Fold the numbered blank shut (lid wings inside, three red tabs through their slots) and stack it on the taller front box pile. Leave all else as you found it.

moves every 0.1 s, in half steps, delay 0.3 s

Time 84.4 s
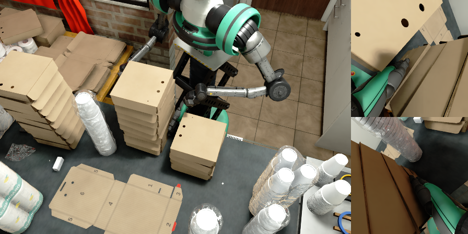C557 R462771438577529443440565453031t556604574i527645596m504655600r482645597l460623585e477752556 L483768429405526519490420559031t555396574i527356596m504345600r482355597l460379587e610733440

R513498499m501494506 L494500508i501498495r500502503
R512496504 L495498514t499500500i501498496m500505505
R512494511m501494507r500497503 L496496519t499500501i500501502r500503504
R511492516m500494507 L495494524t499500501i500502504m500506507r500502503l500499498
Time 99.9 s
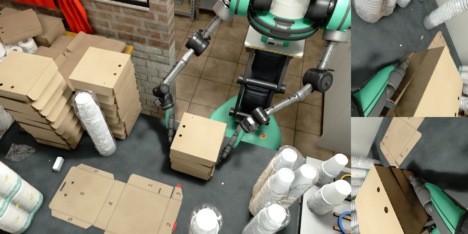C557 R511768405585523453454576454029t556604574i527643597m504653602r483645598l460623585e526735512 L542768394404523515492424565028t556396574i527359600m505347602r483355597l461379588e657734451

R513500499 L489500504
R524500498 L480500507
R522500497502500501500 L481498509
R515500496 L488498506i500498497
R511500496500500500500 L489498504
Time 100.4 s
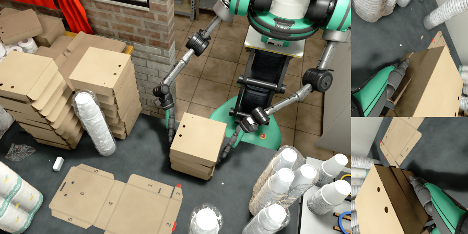C557 R513768405585523453454576454029t556604574i527643597m504653602r483645598l460623585e527736513 L541768395404523515492424565028t556396574i527359600m505346602r483355597l461379588e655734451

R510500497 L492498504502500501500i500499497m500502503
Ri500498503m500498502 L492498504m500503503
Li500499497m500502503r499501502
R510500497i500497504m500497503 L492500507i500499497m499501502
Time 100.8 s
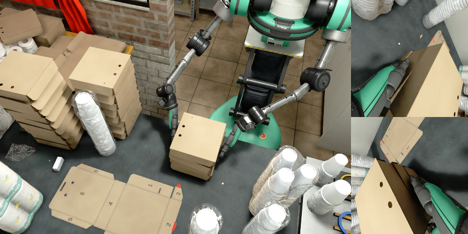C557 R515768404584524452453576455031t556604574i527645595m504655600r482645597l460623585e528736514 L539768395404524514490424565030t556396574i527358599m505345600r483354596l461379588e654733452

Ri500496504 L492500507i500499496m499503503r499502502
Rm500497504 Lm499505505r500503504
Ri500496504 L491500506i500502499m499507507
Rm500496505 L491498506i500501498m499508507r500502502
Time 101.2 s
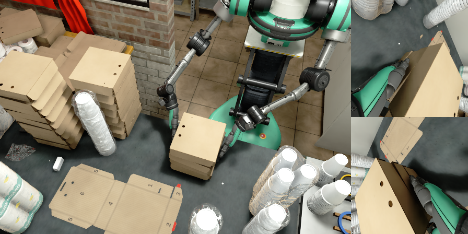C557 R515768404584525452452575455031t556604574i527646595m504655600r482645597l460623585e528737514 L539768395404524513490425565030t556396574i527357598m505344600r482354596l461379587e654733452

R510500497i500497504m500495506r500498502 Li500501502m499503502r500504504
R510500497 Li500499501m499502501r499501499
Rm500494507 Li500500502m499502500r499499498
Ri500496504 L493496510i500502503m500502499r499499497
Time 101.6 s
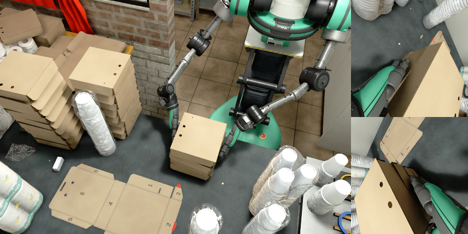C557 R515768404584525452452575455031t556604574i527644596m504656599r482646596l460623585e528737514 L539769395404525513489425565029t556396574i527357594m504347603r483357600l461379588e653733452

R515496503m500494507 L497494515i500501501m500502499r499499497
R519492511m500494507r499498503 L501490518m500503501r500500497l500500499
R524492518 L505490526i500501502m500501500
R528494523m500494506 L507492530i500501502m500502502r500503500
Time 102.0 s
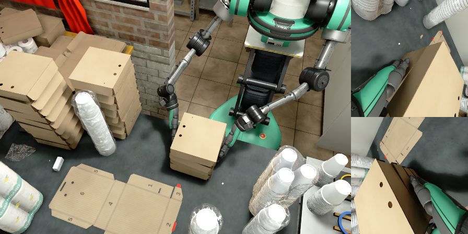C557 R515768404584526452451575456030t556604574i527643597m504655600r483645597l460623585e528737515 L539769395404525513489425565029t556396574i527356595m504347601r482356599l460379587e654734452

R528496526i500497504r500499501 L511494533r500502499l500498497
R531496525m500494506 L513492532i501502503m501503504r500501501
R537498524m500493507 L519494531m501503505l499498497
R541498525 L523496529i501503504l499498497
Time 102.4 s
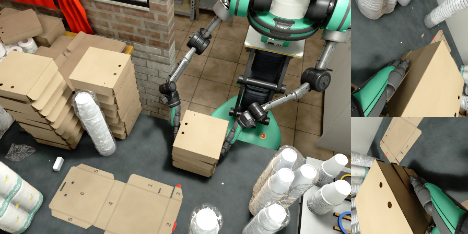C557 R518767408584526451451575456030t556604574i527644596m504654601r482645598l460623585e528739521 L541768400404525513489425565031t556396574i526355594m503346598r482355595l461379588e658737454

R546498522r500498501 L529496529r501502503l499498496
R549498518i500497503m501493507 L534496525i501503504m502504505
R552498514m501493508 L541496518m502504506r501502503l499498496
R554496510i500497503m501493508 L548496513r500502504l499498496
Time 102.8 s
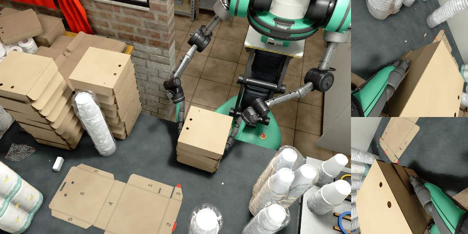C557 R524767414584526451451575456030t556604574i527644597m504654601r482645598l460623585e530741528 L547768405404525513489424564031t556396574i526355595m503345598r482355594l460378587e666741457

R558496505 L552498506m501505506l499498495
R559498501m501494506r500501500 L553498502m501506507l500498497
R558498495 L555498496i500503504m501506507r500503504l500499498
R559498491r500501499 L557498490
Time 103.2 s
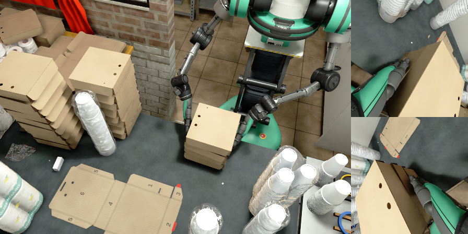C557 R533767417584525452452575456029t556604574i527643598m504653603r482643598l460623585e534743533 L557768407404525513489424564031t556396574i527356596m505345600r483355596l460378586e676743460

R559496487i500499501m501495505 L558500485i500502502
R560496482m501496504 L557500483i500502501m500504505r500501501
R561496481i501500500 L560498479m500503504
R561496481m501497504 L561500481r499499500
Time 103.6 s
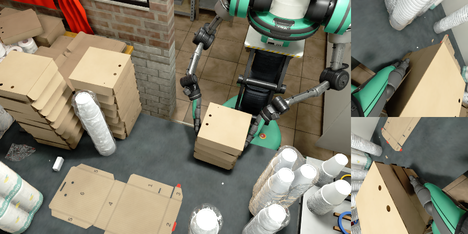C557 R544767416584525452452576455028t556604574i527642599m504652604r482644598l460623585e537745533 L569768406404524513490424564028t556396574i527358599m505348603r483357599l460378587e687743461

R559496481i500501500 L561500478i501499498r500498498
R557496483m500498503 L561500478i501498497m500502502
R557496483i499500500m500497503 L561500478i501498496
R555496483i500501498m500495505 L563500479i500497495
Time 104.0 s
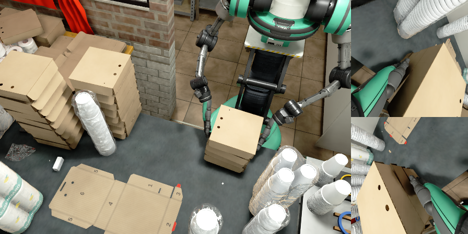C557 R556766412584524452453576455028t556604574i527642598m505652604r482644597l460623585e541747531 L582768402404524514490424564026t556396574i526361602m505349605r482356599l460378587e697740461

R553496482 L561500478
R553498482i500501499m501498502 L558502478m500501500
R556498481 L553502482i500496496
R560498479m501500500 L546500484m500498497
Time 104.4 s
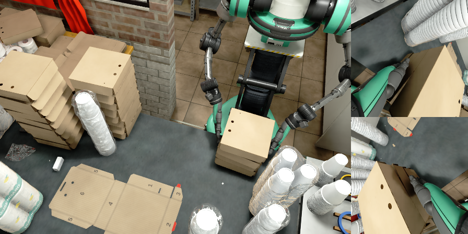C557 R568766409585524453453576455027t556604574i527643597m504650607r482644597l460623585e546749528 L595768397404523514491424564026t556396574i527361602m505350606r483355598l460378587e706736461

R561498481m501500500 L543500485i500497496m500497497
R559498481m501500499 L542500486i500497496
R550498482m501500499 L545502486m499499499
R545498486498500499500m501501498 L547502483i500498497
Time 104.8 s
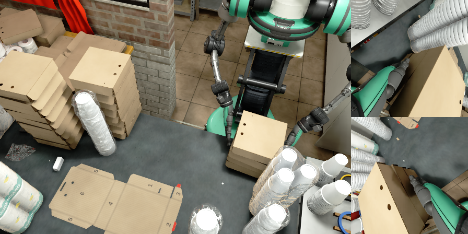C557 R580765405585524453454576455028t556604574i527644597m504651605r482644597l460623585e552750523 L606769393404523514491424564028t556396574i527358599m505348603r483355598l460378587e712733462

R539498487m501500499 L549502481i500497497
R535498489m501499500 L549502481
R535500489m501500500 L541502485
R539502487m500502499 L533502489i500499498
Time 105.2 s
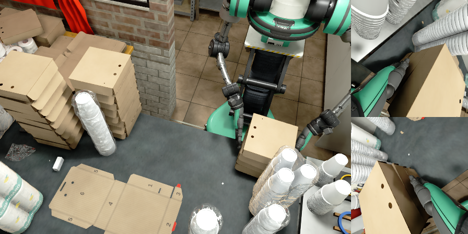C557 R591765402585523453454576454029t556604574i527644597m504653602r482644597l460623585e557751520 L616769390404523515491424564029t556396574i526359600m504346602r483355597l460378587e717730463

R539502487 L526502492i501500500
R538504488i500499500m499499502 L523504492i500501501
R534506488m499498502 L518506493i500501501
R530508490i499500500 L512506497
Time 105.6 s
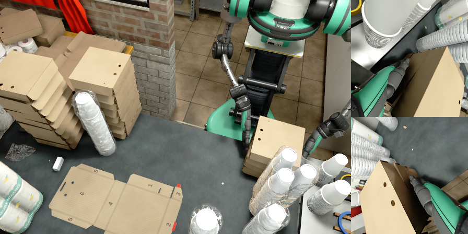C557 R598765399585523453454576454030t556604574i527644596m505655600r482644597l460623585e562751517 L624769387404523515492424564030t556396574i526356596m504346602r483355597l460378587e720728464

R519506494i499499501 L506504499m500501501r499500500
Rm500497504
Rr500499502 Lm500502502r499501501
Ri500498502
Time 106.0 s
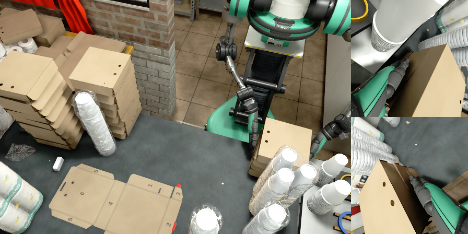C557 R605767397585524452453576455031t556604574i527645595m505656599r482645597l460623585e565751515 L628770386404523514491424564030t556396574i527356597m505345600r483354597l460378587e721728464

R503500500m499496505 L499500502m499502502
R496500502e487500501 L510498500m499502503
R486496505i499499502e472498504 L521494505500500503500r499501501
R470486510r500500499e454496506 L531480535
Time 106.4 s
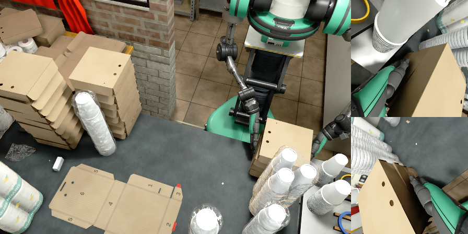C557 R605767397584524452453575455030t556604574i527644596m505655600r482645598l460623585e565751515 L628771386404524514491424564030t556396574i527356596m505346601r483355597l460378587e721728464

R459472515i500501500m500499500e437492508 L537464567m500500499
R449460519m500501498r500501499e431488509 L536446579500500500500m500499499r501500500
R443450520e442486512 L529430569
R444440519m500502498 L518410546m500499499
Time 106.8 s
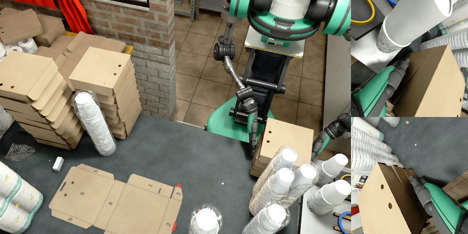C557 R601765398585523452454576455028t556604574i526643598m504652604r482644598l460623585e557750516 L633768390404523514491424564029t556396574i527356597m504348604r482356598l460378587e729722470

R448438516 L511398526
R456444512 L505402516e530400493
R462450512 L501412516e517452510
R463450513 L503414517e509508532
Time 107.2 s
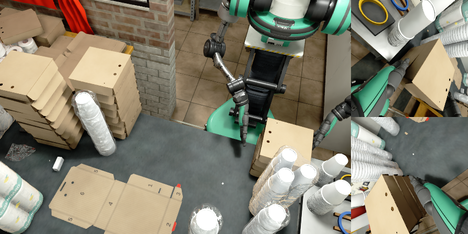C557 R589754402585523452454576454029t556604574i527644597m504653602r482645598l460623585e547748518 L638752403404523514491424564029t556396574i527356597m504347602r483356598l460378587e741701473

R459444515 L508404516
R461446513 L509406514
R477466508 L506442509
hold
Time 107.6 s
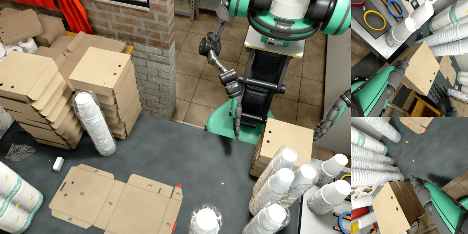C557 R581743405585523453454576455029t556604574i527644597m504653602r482645598l460623585e541746518 L639734407404523514491424564030t556396574i527356597m504346602r483356598l460378587e744698477

L501496498
L501498498
R500500500
Lt501501501i500501501l500499498
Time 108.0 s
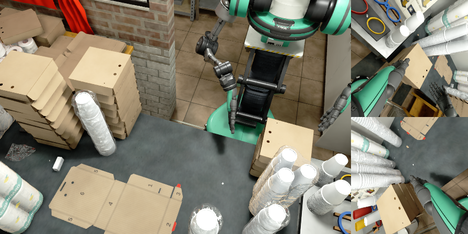C557 R577737406585523453454576454029t556604574i527644597m504653602r482645598l460623585e539745517 L640724408404523514491424564030t556396574i527356597m504346602r483356598l460378587e744700479

Lt514512507i497506507m500513511r500503503
Lt523538524i493514514m499556524r501531520l501513510
Lt509567540i490529522m501596502r504581514l508550516
Lt471588544i492530520m502589465r507597475l516578492
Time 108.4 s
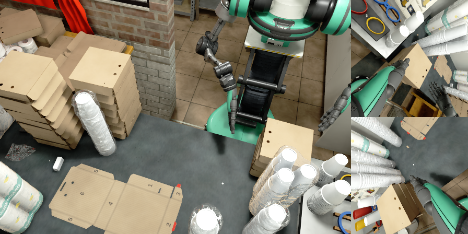C557 R577737406585523453454576454029t556604574i527644597m504653602r482645598l460623585e539745517 L640723408404523514492424564030t559398576i526358599m504349604r483356598l461379587e744700479

L500500500t441581527i495523512m502552450r506569451l516565464
Lt449552509r503524458l515529458
Lt475525498m501503489r501503483l506504476
Lt491509497m500501497r500500494l501500493
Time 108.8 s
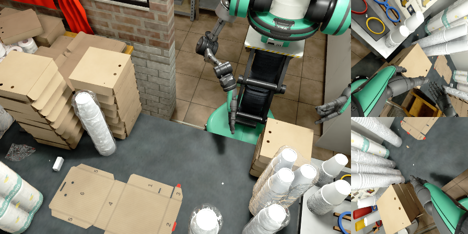C557 R577737406585523453454576454029t556604574i527644597m504653602r482645598l460623585e539745517 L640723408404523514492424564050t546487625i516391622m505453586r489458586l473457584e744700479

Lt494504499r500500496l501500498
Ri500502498l500501498 Lt495502499i500496499
Rt507495503i499498502m500496505 Ll500500499
Rt521473517i494488512m500467521r501483513l500497503
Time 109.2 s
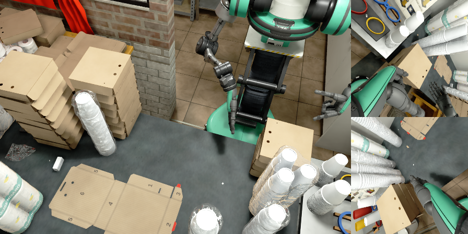C557 R577737406585523453454576454029t556604574i527644597m504653602r482645598l460623585e539745517 L640723408404523514492424564069t518511623i515398625m506456575r490460568l479461561e744700479

Rt518443535i491474521m500416515r503438522l504468518
Rt489418545i491473519m502400475r506404494l513430508
Rt443409534i494476513m502429451r507417459l517423475
Rt446441517r502458448l511450458
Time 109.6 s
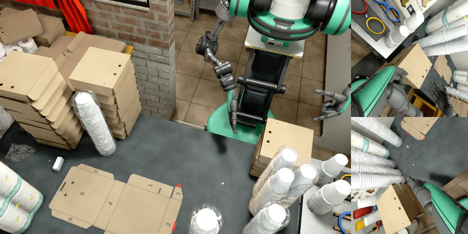C557 R577737406585523453454576454027t575580590i521630611m504615624r483622614l461615594e539745517 L640723408404523514492424564072t515512623i515394624m506457574r490460566l479461560e744700479

Rt461466501m501496484r501491470l507487467
Rt486487497m500499496l504499489
Rt493493498r500500497l502500495
Rm500500499l501500497 Le495518504
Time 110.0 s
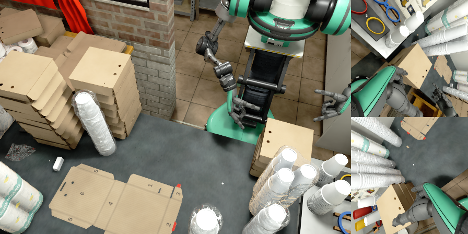C557 R577737406585523453454576454066t522494625i515606623m506544576r490540569l478538565e539745517 L640723408404523514492424564072t515513623i515394624m506457574r490460566l479461560e744700479

Rl501500498 Le485546507
Rl500501499 Le476568509
Le467578511
Le458580509
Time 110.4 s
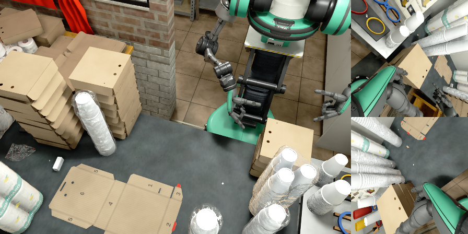C557 R577737406585523453454576454072t515488623i515606624m506544575r490540566l479539560e539744517 L640723408404523514491424564072t515513623i515394624m506457574r490460566l479461560e742704480

L497500500e451582509
Le444580509
Le438576507
L499500502e432572505
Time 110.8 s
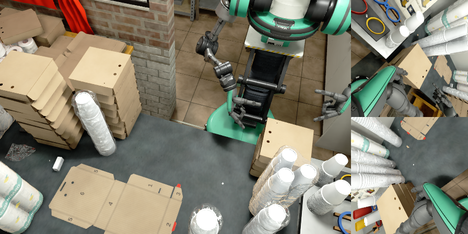C557 R577737406585523453454576454072t515487623i515606624m506544574r490540566l479539560e539745517 L640723408404523514491424564072t515513623i515394624m506457574r490460566l479461560e734721482

L499500502e425568504
Le420560501
Le416554500
Le437536498
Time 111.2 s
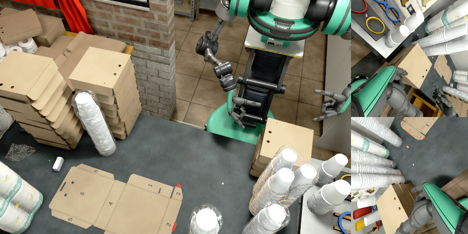C557 R577737406585523453454576454072t515487623i515606624m506544574r490540566l479539560e539745517 L640723408404523514491424564072t515513623i515394624m506457574r490460566l479461560e720737483

hold
hold
hold
R477506498504496511500 L466498500492512494500
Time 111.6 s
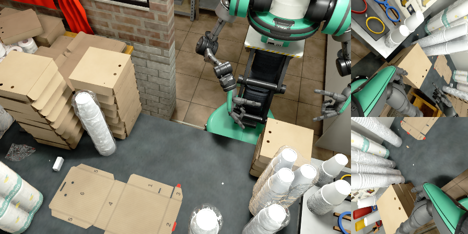C557 R576737406585523453454576454072t515487623i515606624m506544574r490540566l479539560e539745517 L640723408404523514491424564072t515513623i515394624m506457574r490460566l479461560e707745483

R451514496512490521500 L428496497483524490500
R438520494514488525500 L409494495479528487500
R440520493514488525500 L409496495478528486500
R442520495514488525500 L412494498477528488500
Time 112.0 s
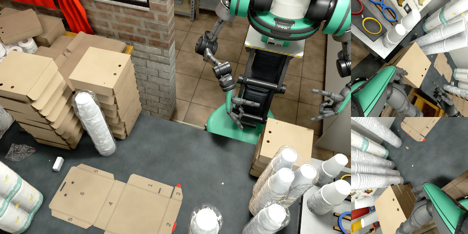C557 R572739406584531456450574455072t515487623i515606624m506544574r490540566l479539560e536742515 L633723408406527520494428569072t515513623i515394624m506457574r490460566l479461560e707743478

R444518496515486526500 L414492499478528489500e459488438
R446518495515488526500 L414494499478528489500e451486439
R445518494514488525500 L412494498478528489500
R442520495514488525500 L415498494478528486500
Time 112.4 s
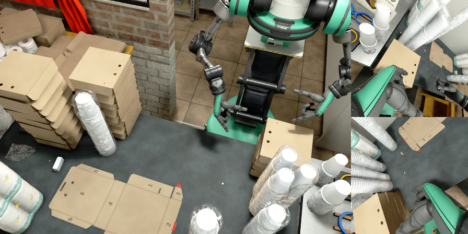C557 R559744405581550469441568457072t515487623i515606624m506544574r490540566l479539560e529736510 L615723408415540534503440580072t515513623i515394624m506457574r490460566l479461560e701741464

R442520495514488525500 L418502494478528486500
R445520494514488525500 L424508491478528489500
R446518495513488527500 L429512488478528489500
R446518495513488527500 L437520484478526489500
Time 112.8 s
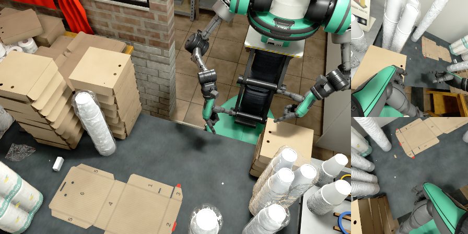C557 R547749404572567481433561458072t515487623i515606624m506544574r490540566l479539560e524730505 L598723407428554543515452586072t515513623i515394624m506457574r490460566l479461560e690736452

R446520495514488525500 L443526480477526488500
R446520495515488526500 L447530478477528488500
R446520492513488527500 L447532478478528489500
R446520492513488527500 L448532479478528489500
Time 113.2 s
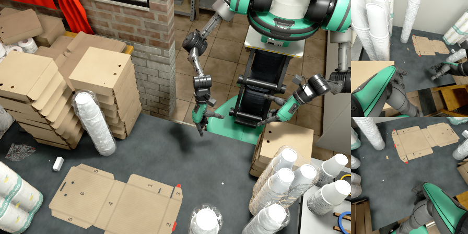C557 R535754403559580495426552457072t515487623i515606624m506544574r490540566l479539560e522724500 L585728403443567547530464588072t515513623i515394624m506457574r490460566l479461560e680731445

R448522494514488525500 L448532479478526489500
R446520495514488525500 L448532479477526488500
R446522495513488527500 L448534479477528488500
R446522495513488527500 L448534479478528489500
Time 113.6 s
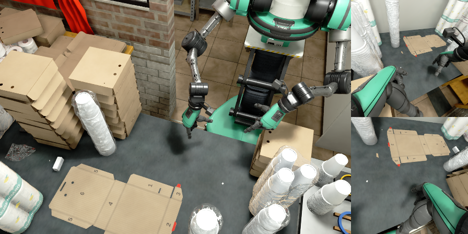C557 R523759402543590508421542455072t515488623i515606624m506544574r490540566l479539560e522719495 L574735398459579546545474585072t515513623i515394624m506457574r490460566l479461560e671726440

R449522495514488525500 L448534479478526489500
R449520495514488525500 L451540479477526488500
R448522494513488527500 L454550481478526489500
R446524495513488527500 L461562482486518492500
